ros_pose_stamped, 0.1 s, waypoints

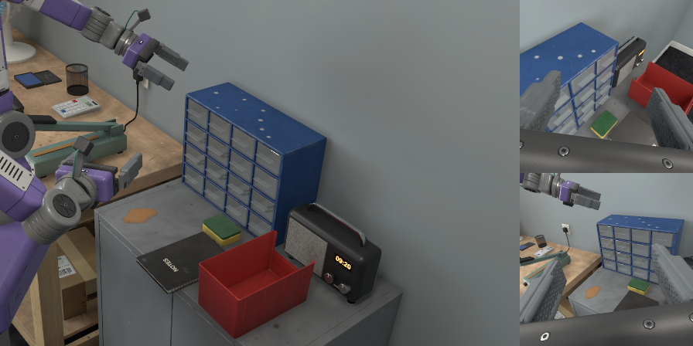R 336 -67 1359, 19 98 -7, 98 -19 7, 94. L 390 377 1345, 90 -13 -41, -19 -98 -9, 94. Camera 596 -1124 2013, 1 85 -53, 99 4 10
right_pose: {position: {x: 0.3363, y: -0.0672, z: 1.3586}, orientation: {x: -0.547, y: -0.486, z: -0.542, w: 0.413}}
right_gripper: {position: 0.0940}
left_pose: {position: {x: 0.3895, y: 0.3771, z: 1.3448}, orientation: {x: 0.834, y: -0.104, z: 0.542, w: 0.013}}
left_gripper: {position: 0.0940}

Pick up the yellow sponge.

right_pose: {position: {x: 0.3364, y: -0.0671, z: 1.3586}, orientation: {x: -0.547, y: -0.486, z: -0.542, w: 0.414}}
left_pose: {position: {x: 0.4320, y: 0.3926, z: 1.2815}, orientation: {x: 0.868, y: -0.183, z: 0.461, w: 0.013}}
left_gripper: {position: 0.0890}
